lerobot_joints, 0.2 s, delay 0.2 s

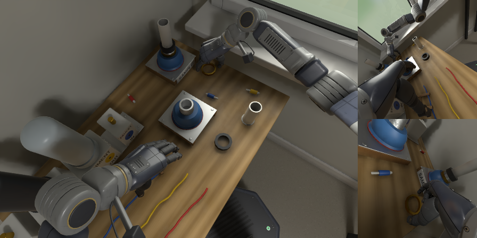R joints 33 56 -51 53 72 -72 -71, 626 -212 19, 14 -4 -99, 35 94 1, 48, tips 15 4 124, 15 90 126, 6 44 74, -10 40 66, -22 39 60. L joints 69 59 -74 125 89 -86 -22, 331 136 152, -3 -3 -100, -29 96 -2, 96, tips 15 19 119, 21 -113 120, 4 -113 121, -12 -114 118, -28 -111 98. Torso joints 593. Base. Camera 226 90 654, 38 -13 -91, -49 -87 -9
{"right_j1.pos": 33.4, "right_j2.pos": 55.9, "right_j3.pos": -50.7, "right_j4.pos": 53.5, "right_j5.pos": 71.9, "right_j6.pos": -72.4, "right_j7.pos": -71.0, "right_grip.pos": 50, "right_thumb_x.pos": 15.5, "right_thumb_y.pos": 3.9, "right_thumb_z.pos": 124.4, "right_index_x.pos": 15.1, "right_index_y.pos": 90.2, "right_index_z.pos": 125.5, "right_middle_x.pos": 5.9, "right_middle_y.pos": 43.9, "right_middle_z.pos": 74.1, "right_ring_x.pos": -9.8, "right_ring_y.pos": 40.2, "right_ring_z.pos": 65.9, "right_little_x.pos": -21.5, "right_little_y.pos": 38.7, "right_little_z.pos": 59.8, "left_j1.pos": 69.1, "left_j2.pos": 58.9, "left_j3.pos": -73.9, "left_j4.pos": 125.2, "left_j5.pos": 88.7, "left_j6.pos": -85.5, "left_j7.pos": -22.1, "left_grip.pos": 100, "left_thumb_x.pos": 15.3, "left_thumb_y.pos": 19.2, "left_thumb_z.pos": 119.4, "left_index_x.pos": 20.9, "left_index_y.pos": -113.1, "left_index_z.pos": 120.2, "left_middle_x.pos": 3.8, "left_middle_y.pos": -113.5, "left_middle_z.pos": 121.5, "left_ring_x.pos": -12.3, "left_ring_y.pos": -114.1, "left_ring_z.pos": 118.0, "left_little_x.pos": -28.3, "left_little_y.pos": -111.0, "left_little_z.pos": 97.6, "t1.pos": 593.2, "forward.pos": 0.0, "left.pos": 0.0, "turn_left.pos": 0.0}

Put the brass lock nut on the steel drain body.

{"right_j1.pos": 33.1, "right_j2.pos": 55.3, "right_j3.pos": -50.7, "right_j4.pos": 52.6, "right_j5.pos": 71.8, "right_j6.pos": -71.7, "right_j7.pos": -71.9, "right_grip.pos": 23, "right_thumb_x.pos": 15.1, "right_thumb_y.pos": 14.8, "right_thumb_z.pos": 124.5, "right_index_x.pos": 15.1, "right_index_y.pos": 77.9, "right_index_z.pos": 125.6, "right_middle_x.pos": 5.9, "right_middle_y.pos": 43.9, "right_middle_z.pos": 74.0, "right_ring_x.pos": -9.9, "right_ring_y.pos": 40.1, "right_ring_z.pos": 66.0, "right_little_x.pos": -21.3, "right_little_y.pos": 38.6, "right_little_z.pos": 59.9, "left_j1.pos": 69.0, "left_j2.pos": 58.9, "left_j3.pos": -73.9, "left_j4.pos": 125.1, "left_j5.pos": 88.6, "left_j6.pos": -85.5, "left_j7.pos": -22.1, "left_grip.pos": 100, "left_thumb_x.pos": 15.3, "left_thumb_y.pos": 19.7, "left_thumb_z.pos": 119.1, "left_index_x.pos": 20.8, "left_index_y.pos": -113.1, "left_index_z.pos": 120.2, "left_middle_x.pos": 3.7, "left_middle_y.pos": -113.4, "left_middle_z.pos": 121.5, "left_ring_x.pos": -12.3, "left_ring_y.pos": -114.0, "left_ring_z.pos": 118.0, "left_little_x.pos": -27.8, "left_little_y.pos": -110.4, "left_little_z.pos": 97.9, "t1.pos": 593.1, "forward.pos": 0.0, "left.pos": 0.0, "turn_left.pos": 0.0}
